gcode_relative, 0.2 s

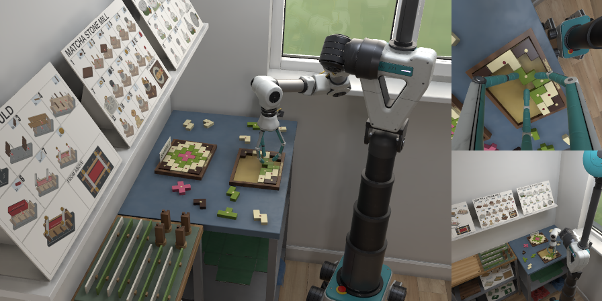R 48 -435 926, 0 1 -100, 69 72 0, 40, tips 0 -27 200, 23 13 200, -23 13 200. Base. Camera 1787 285 2198, -74 -39 -55, -46 89 0

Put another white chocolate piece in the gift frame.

G91 G1 X-15.3 Y-53.4 Z-0.4 A-0.3 B-0.2 C-3.1 S40.3
